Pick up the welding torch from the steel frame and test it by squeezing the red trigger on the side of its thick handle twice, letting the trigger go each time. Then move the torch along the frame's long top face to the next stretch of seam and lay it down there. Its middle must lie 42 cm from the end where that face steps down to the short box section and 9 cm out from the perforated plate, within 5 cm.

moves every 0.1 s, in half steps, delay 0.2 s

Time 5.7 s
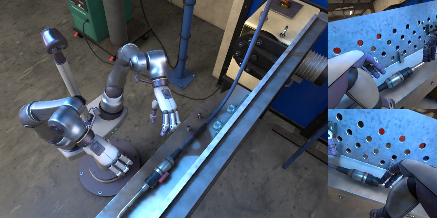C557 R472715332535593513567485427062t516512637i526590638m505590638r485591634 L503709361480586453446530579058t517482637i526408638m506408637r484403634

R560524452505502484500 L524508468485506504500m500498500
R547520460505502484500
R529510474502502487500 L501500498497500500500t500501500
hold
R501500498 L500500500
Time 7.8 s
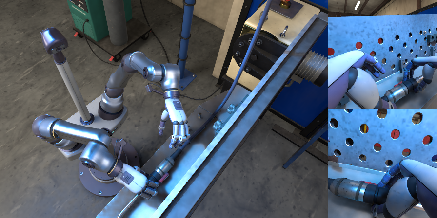C557 R494734320548586517564479427040t517521637i525577639m506577639r486574634 L509710354475580445449537577071t517493637i527405638m506404638r484403634

Rt502529493i499487496m500495498
Ri499483495m500491497r500498499
Ri499482495m500490497r500497499
hold
Rr500499500
hold
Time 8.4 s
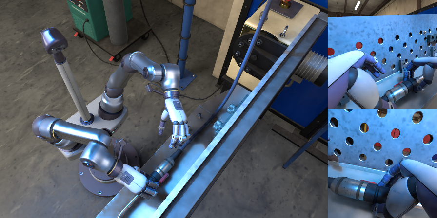C557 R494735320547586517565479427038t517524636i525578638m506578638r486572633 L509711354475580445449537577071t517493637i527405638m505404638r484403634

hold
R500496503494506498500 L500504490
R499488504488512496500 L501510478
R499478509484514495500 L500512470500498500500
R498466513484514495500 L500512473
R498460523485514494500 L500510473
R498460530485516494500 L503512472500498500500
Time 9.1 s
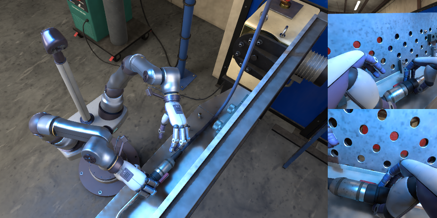C557 R494732321550587506558472424038t515524636i525577638m506578638r486572634 L509712349475580445448537577071t517493637i527405638m506404638r484403634

R495470534484516495500 L500512473
R496482529485514497500 L500510476498498499500
R498490516 L499506484
R499494504497502498500
L500500500
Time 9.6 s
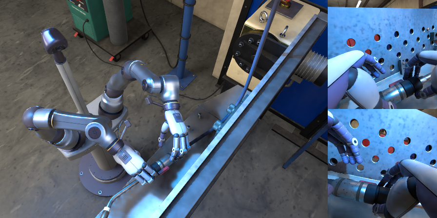C557 R493725328552584487547459422038t515524637i525577638m505578638r486572634 L509715342476580444447537576071t517493637i527405638m505404638r484403634

hold
Rt504527493r500501500
L500500500
hold
hold
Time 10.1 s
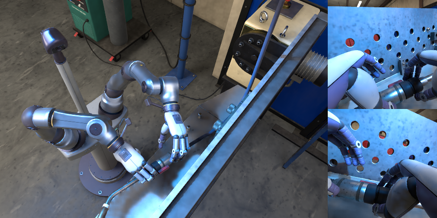C557 R493725328553584487546459422037t515524637i525577638m505578638r486572633 L509715342476579444447538576071t517493637i527405638m505404638r484403634

hold
hold
hold
Rt506527493m500490497
hold
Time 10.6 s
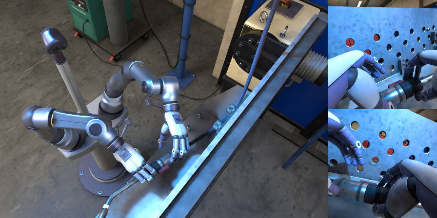C557 R493725328553584487546458422038t515524637i525577638m506578638r486572633 L509715342476579444447538576071t517493637i527405638m506404638r484403634

hold
hold
hold
hold
L498502499502500501500
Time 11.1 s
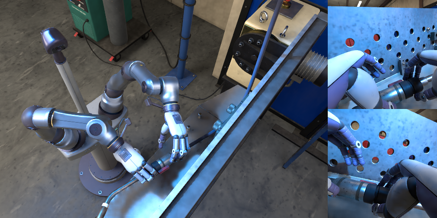C557 R493725328553584487546458422037t517523637i525577638m505578638r486572633 L509715342476579444447538576071t517493637i527405638m505404638r484403634

L493516490503498502500
L487530478503498502500
L483538473503498502500
L484540471503498502500
L488534476503498502500
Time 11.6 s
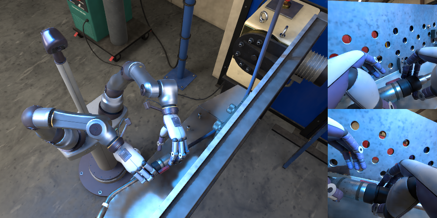C557 R493725328553584487546458422037t517523637i525577638m506578638r486572633 L507719340476580445446536576071t517493637i527405638m506404638r484403634

L492524484503500502500
L496512492502500501500
hold
hold
Lt500498500i500501500m500503500r500503500
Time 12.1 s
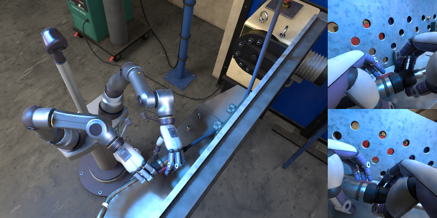C557 R493725328553584487546458422037t517523637i525577638m506578638r486572633 L504727334475581447444532577071t517493637i527405638m505404638r484403634

Lt500496500i500503500m500505500r500505500
Lt500496500i500504500m500505500
Lt500496500m500505500r500505500
Lt500496500i500504500m500505500r500505500
Lt500496500i500504500m500505500r500505500
Lt500496500i500504500m500505500r500505500
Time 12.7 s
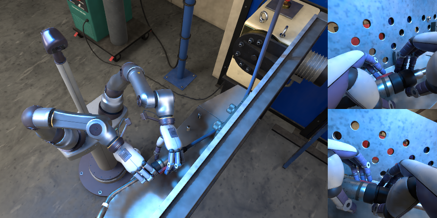C557 R493725328553584487546458422037t517523637i525577638m506578638r486572633 L505726334475581447444532577062t517488637i526409638m505411638r485410634

Lt500496500i500505500m500499500r500505500
Lt500496500i500505500m500499500r500505500
Lt500496500i500501500r500505500
Lt500496500r500505500
Lt500492499i499507499m500503499r500501500
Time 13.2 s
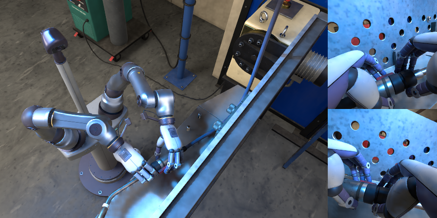C557 R493725328553584487547459422038t516523637i525577638m506578638r486572633 L505726334475581447444533577053t517483637i526413638m506413638r485417634

Lt501482497i499514498m500507499
Lt502474494i499519497m500509498
Rt503527493i499484496r500499500 L500500500t501481496i499511498m500505499
Lt501496500i500502500m500499500
Lt501503500i500497500m500497500
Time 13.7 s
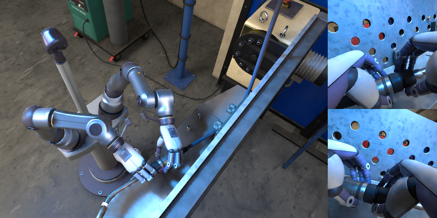C557 R494725328553584487546458422037t517523637i525577638m505577638r486572633 L504727334475581447445532577044t516478636i525417638m505416637r486419634

Lt501504500i500497500m500496500r500499500
Lt500503500i500497500m500497500r500498500
Lt500503500i500498500m500497500r500497500
Lt500506500i500496500m500496500r499494500
Lm500497500r499491500
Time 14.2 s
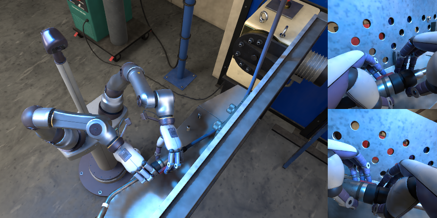C557 R493725328553584487546458422037t516523637i525576638m506577638r486572634 L505727334475581447444532577054t517482637i526412638m506412638r485418634

Li500499500m500499500
hold
Lt500496500i500502500m500502500r500504500
Lt500494500i500505500m500505500
Lr500505500
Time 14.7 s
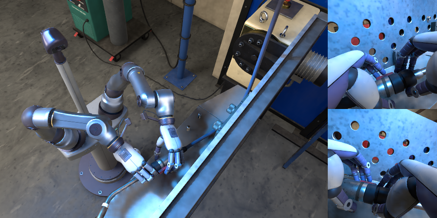C557 R493725328553584487546458422037t516523637i525577638m506577638r486572634 L504727334475581447444532577062t517488637i526409638m505409637r485409634

Lt500496500i500505500m500505500r500505500
Lt500496500i500500499m500505500r500505500
Lt500501500i500501500m500499500
Lt500490499i500506500m500501500
Lt501480497i499513499m500505499
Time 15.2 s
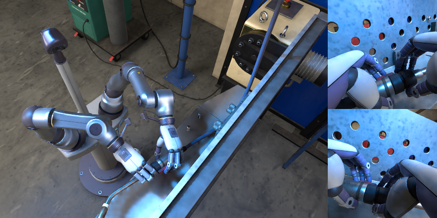C557 R493725328553584487546459422037t516523637i525576638m505577638r486572634 L504727334475581447444532577052t517482637i526412638m505414638r485417634

Lt501482497i499511499
Lt501497500i500501500m500501500
Lt501505500i500496500m500497500r500499500
Lt501506500i500495500m500496500r500498500
Lt500505500i500496500m500496500r500497500
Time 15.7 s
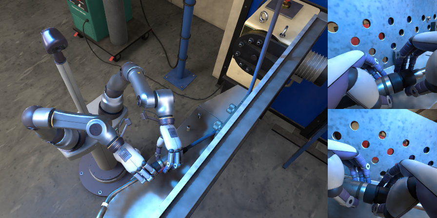C557 R494725328553584487546458422037t516523637i525577638m505577638r486572634 L504727334475581447445532577048t517479637i526415638m506415638r485418634

Lt500504500i500497500m500497500r500497500
Lt500504500m500497500r500495500
Lt500503500r499493500
hold
hold
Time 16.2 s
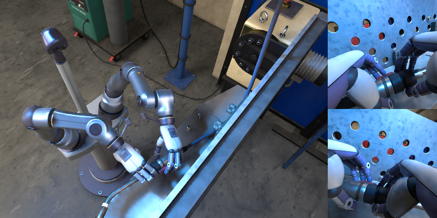C557 R493725328553584487546458422037t516523637i525577638m505577638r486572634 L504727334475581447444532577061t517487637i526409638m506409638r485413634

hold
hold
Rt505528492m500490496
hold
hold
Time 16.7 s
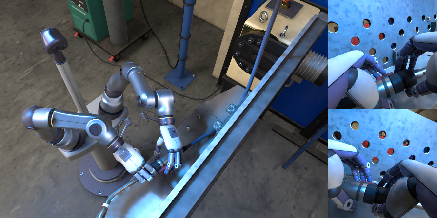C557 R493725328553584487546459422037t516523637i525577638m505578638r486572634 L504727334475581447444532577062t517488637i526409638m506409638r485409634

hold
hold
hold
L505484514501496498500t500504500i500497500m500496500r500496500
L511466533502492497500t500505500i500496500m500495500r500495500
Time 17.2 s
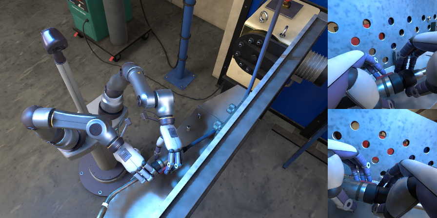C557 R493725328553584487546458422037t517523637i525577638m506577638r486572633 L504727334475581447444532577062t517488637i526409638m506409638r485409634

L515450553501492496500
R502496501 L518450567504492495500
R514496508 L519452583504492495500
R530496517502500501500 L518460590502492497500
R546498529506498502500 L518466597501492496500
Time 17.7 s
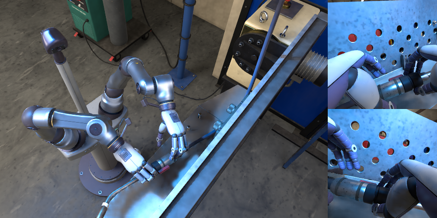C557 R495725328553584487546458422037t517523637i525577638m505577637r486572633 L509715349482583447440533573071t517492637i526405638m506404638r484404634

R554498535508496503500 L515472598504492495500
R561500545508496503500 L515478598504492495500
R567502554508496503500 L515482598504492495500
R570506561509496504500 L513484601504492495500
R567510561510496503500 L512486603504492495500
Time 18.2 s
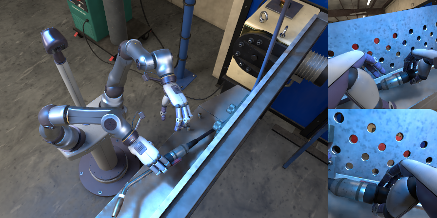C557 R508726337550586493550465421037t517523637i525577638m505577637r486572633 L513708373489584447437534569071t517492637i526405638m506404638r484404634

R563514563511494498500t504527493i499483496m500492498 L511490600502492497500
R563524566513492499500 L516492603502490497500
R536520536513496499500 L510494599504492495500
R526518526512496497500 L510496599504492495500
R515520516510498497500 L510496601504492495500
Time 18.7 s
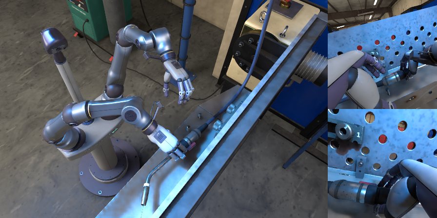C557 R523730353548587505555474420037t513524637i525576638m506578638r486573634 L517705400496586448432536564071t517492637i526405638m506404638r484404634

R504514505507500498500 L510498594504492495500
R499506502504500498500 L506498576504492495500
L503500557504492495500
L502500531
hold
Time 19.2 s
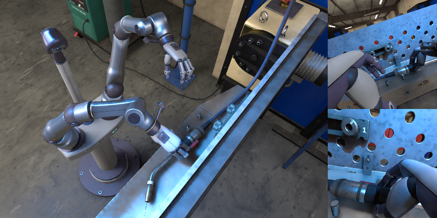C557 R526734357550586512555479419037t515524637i525577639m505578638r486572634 L519705426505587451429538560071t517492637i526405638m505404638r484404634

hold
Rt503527493i499483495m500491497r500501501
Rt503525493i499484495
R502502501t501513498i499492498m500496499r500501500
Rt501500500i500500501m500501500r500500499
